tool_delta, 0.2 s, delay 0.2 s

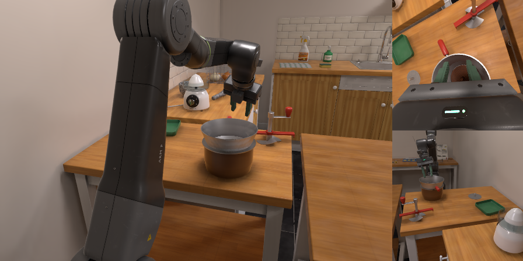R 144 297 891, 5 86 50, 85 23 -48, 41. Base. Camera 1398, -1 38 92, 100 2 0

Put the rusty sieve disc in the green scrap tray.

R459486486494496469489
